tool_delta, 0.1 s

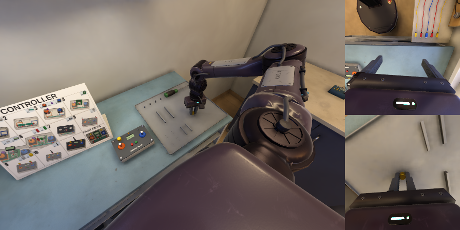R 124 629 520, 0 100 0, -96 0 -27, 16. L -398 418 -78, 0 100 0, -85 0 -53, 110. Base. Head -46 52. Camera 651, 0 78 62, 100 0 0

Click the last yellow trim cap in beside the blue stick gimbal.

R500502479500500500484 L500500500
